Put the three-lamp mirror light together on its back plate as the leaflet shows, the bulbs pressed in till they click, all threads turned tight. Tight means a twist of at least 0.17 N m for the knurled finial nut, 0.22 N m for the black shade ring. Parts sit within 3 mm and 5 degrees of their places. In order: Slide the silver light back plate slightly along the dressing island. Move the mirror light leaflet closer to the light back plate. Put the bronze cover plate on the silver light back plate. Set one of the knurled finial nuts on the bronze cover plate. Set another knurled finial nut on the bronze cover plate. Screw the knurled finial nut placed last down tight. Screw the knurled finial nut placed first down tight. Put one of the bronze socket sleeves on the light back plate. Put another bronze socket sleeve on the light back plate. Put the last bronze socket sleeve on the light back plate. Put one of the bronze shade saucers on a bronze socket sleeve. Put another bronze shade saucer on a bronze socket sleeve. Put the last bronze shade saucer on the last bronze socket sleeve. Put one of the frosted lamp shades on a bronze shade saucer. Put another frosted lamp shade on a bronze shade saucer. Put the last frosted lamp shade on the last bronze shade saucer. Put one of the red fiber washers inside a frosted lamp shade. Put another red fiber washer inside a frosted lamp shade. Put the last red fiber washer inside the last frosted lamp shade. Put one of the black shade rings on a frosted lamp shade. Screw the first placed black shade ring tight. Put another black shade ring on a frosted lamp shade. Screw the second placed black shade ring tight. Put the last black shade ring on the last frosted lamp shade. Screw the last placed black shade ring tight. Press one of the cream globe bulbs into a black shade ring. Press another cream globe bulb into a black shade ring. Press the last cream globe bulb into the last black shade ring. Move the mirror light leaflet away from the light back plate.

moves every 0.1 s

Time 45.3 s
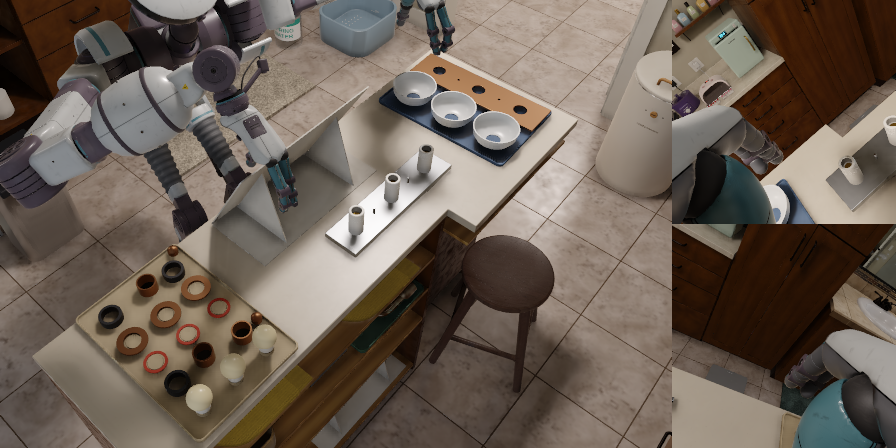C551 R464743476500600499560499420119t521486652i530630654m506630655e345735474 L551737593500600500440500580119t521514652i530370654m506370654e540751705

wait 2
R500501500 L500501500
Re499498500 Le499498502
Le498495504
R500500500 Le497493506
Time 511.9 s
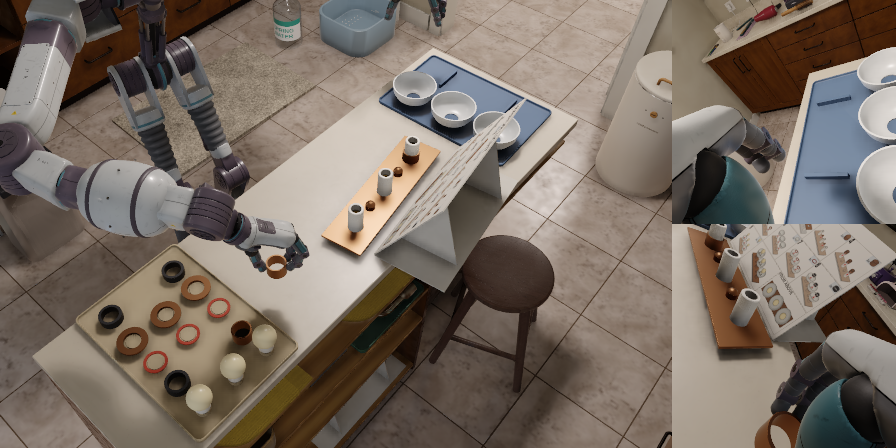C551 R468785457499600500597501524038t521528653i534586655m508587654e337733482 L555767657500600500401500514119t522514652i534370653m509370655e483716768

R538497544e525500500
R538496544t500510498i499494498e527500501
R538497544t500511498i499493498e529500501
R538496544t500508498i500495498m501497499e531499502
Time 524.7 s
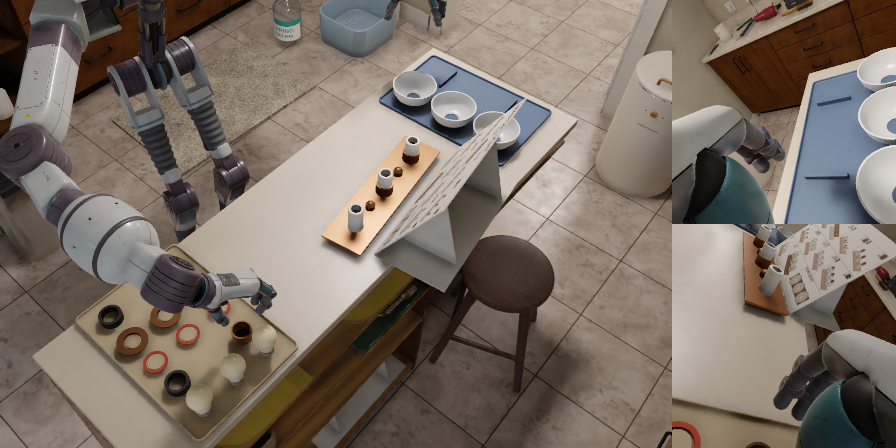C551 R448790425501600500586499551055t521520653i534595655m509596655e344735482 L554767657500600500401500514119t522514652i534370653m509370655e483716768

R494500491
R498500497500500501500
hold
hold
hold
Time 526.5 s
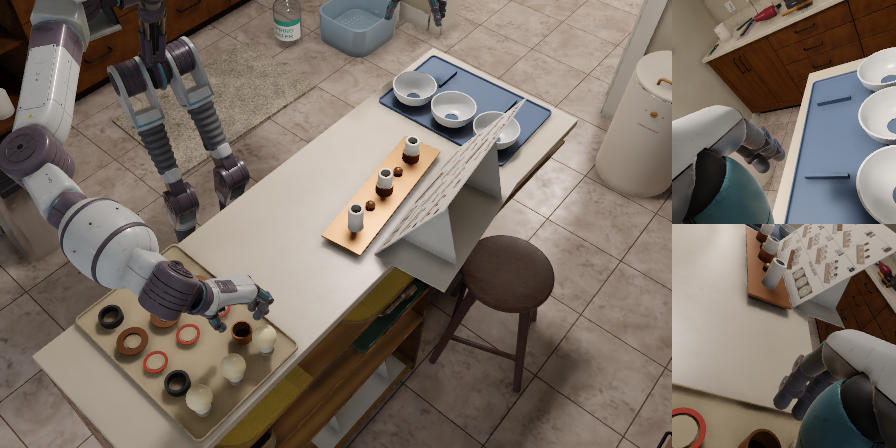C551 R447794425500600500586500551055t521520653i534595655m509596655e345737482 L554767657500600500401500514119t522514652i534370653m509370655e483716768

R500527500
R500523500
R500520501
R500512501
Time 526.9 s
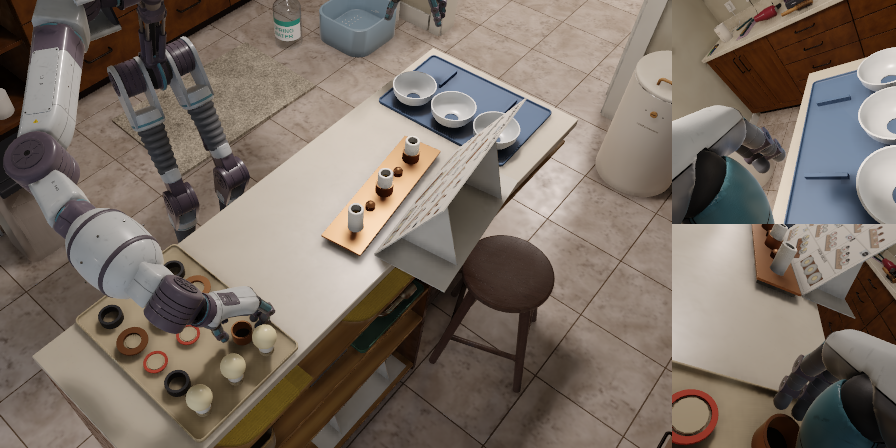C551 R447805425500600500586500551055t521520653i534595655m509596655e347741483 L555767657500600500401500514119t522514652i534370653m509370655e483716768

hold
hold
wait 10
Rt500501500i500498500m500499500
Rt500505500i500494500m500495500
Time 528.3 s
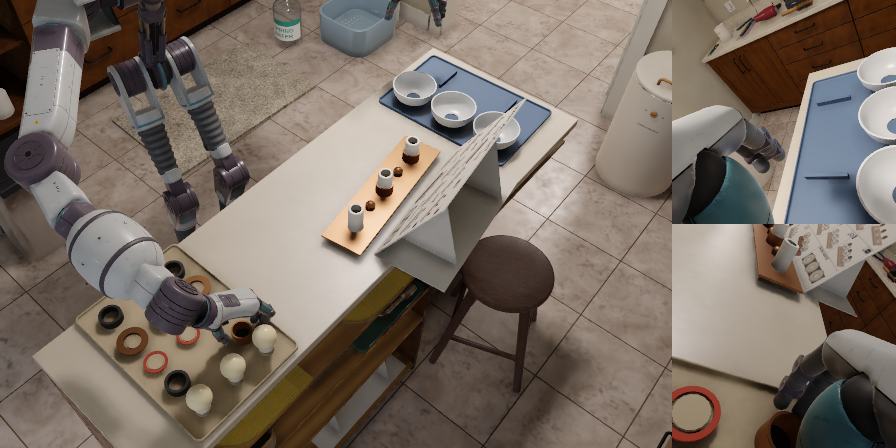C551 R447806425500600500586500551054t521520653i534595655m509596655e347741484 L555767657500600500401500514119t522514652i534370653m509370655e483716768

Rt500508500i500491500m500492500
Rt500510500m500490500
Rt500509500i500493500m500495500
Rt500499500i500498500m500499500
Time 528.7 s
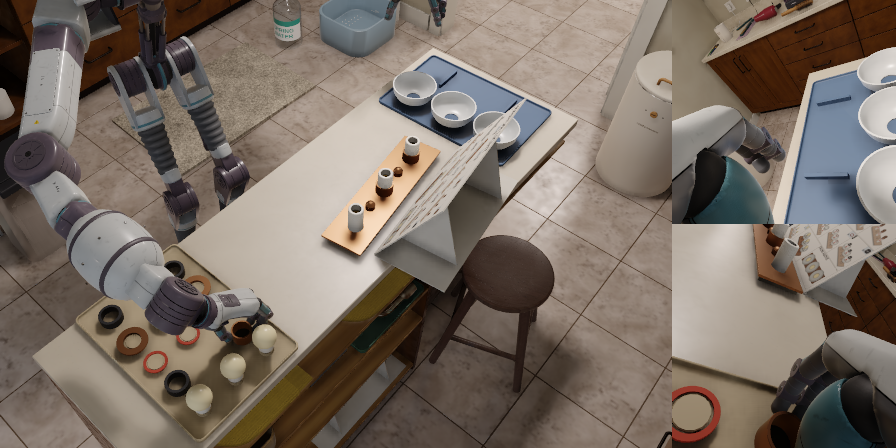C551 R447805425500600500586500551039t521528654i534586655m509588655e347741484 L555767657500600500401500514119t522514652i534370653m509370655e483716768

Rt500504499i499496499m500498499
Rt501509498i499495498m500495498
Rt501510498
Rt501507498m500497499
hold
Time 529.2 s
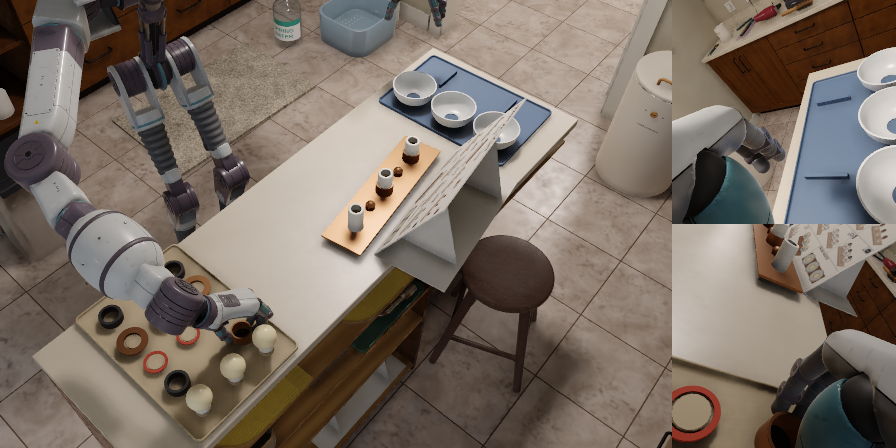C551 R447806425500600500586500551038t522528653i534586654m509587654e347741484 L555767657500600500401500514119t522514652i534370653m509370655e483716768

Rt500507499
hold
hold
hold
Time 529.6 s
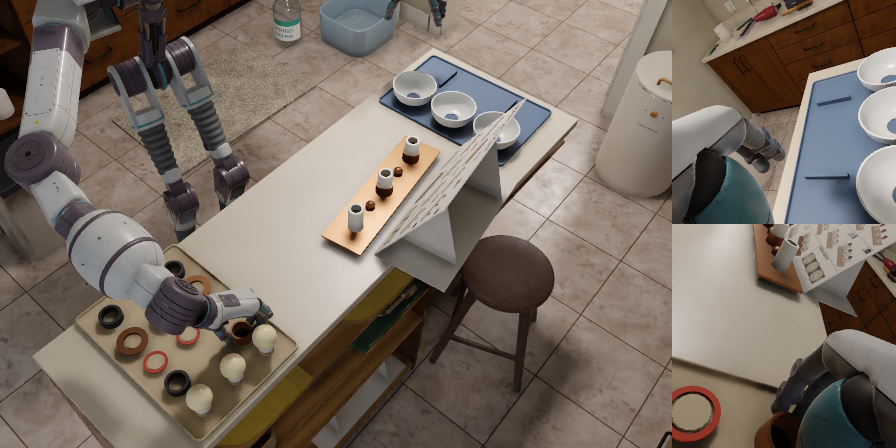C551 R447806425500600500586500551039t521527653i534585654m509587654e347741484 L555767657500600500401500514119t522514652i534370653m509370655e483716768

hold
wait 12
R503489504
R508479509
R519476522500503500500e491491498
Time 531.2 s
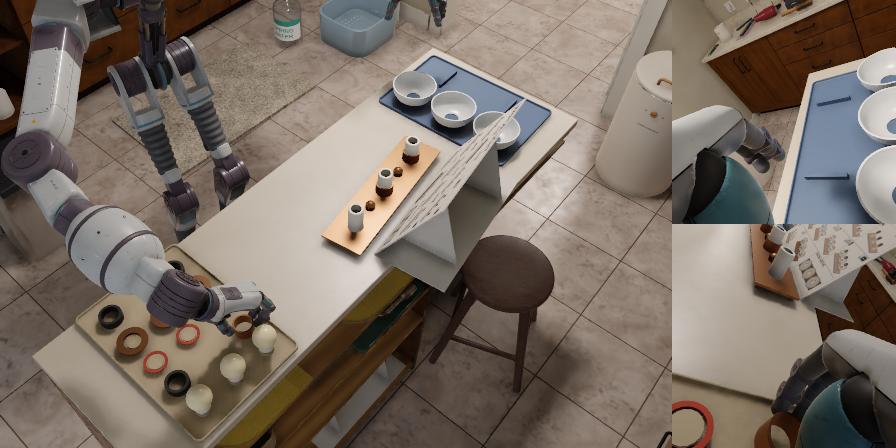C551 R449800427500600500586500550039t521527653i534585654m509587654e346740483 L555767657500600500401500514119t522514652i534370653m509370655e483716768

R529483535500506500500e490494498
R535487543500507500500e493497499
R536488543500508500500t501509499m500496499e497499500
R537488543500508499500t501510498e502498500
